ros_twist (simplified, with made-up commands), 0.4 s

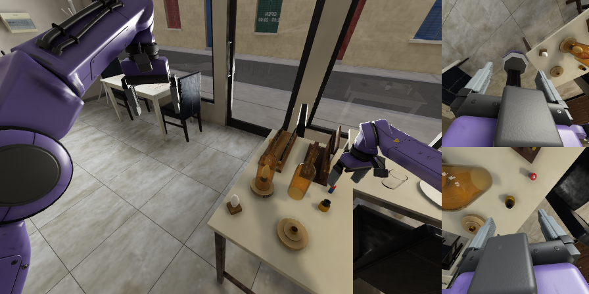R 468 -537 167, -1 1 -100, 0 -100 -1, 94. L 578 90 456, 0 0 -100, 0 -100 0, 94. Base. Camera 135 -14 657, 77 -12 -62, -16 -99 0

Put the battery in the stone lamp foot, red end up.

right_twist: {linear: {x: 0.093, y: -0.100, z: -0.139}, angular: {x: 0.00, y: 0.00, z: 0.00}}
right_gripper: {position: 0.094}
left_twist: {linear: {x: 0.000, y: 0.000, z: 0.000}, angular: {x: 0.00, y: 0.00, z: 0.00}}
left_gripper: {position: 0.094}
cmd_vel: {linear: {x: 0.000, y: 0.000}, angular: {z: 0.000}}
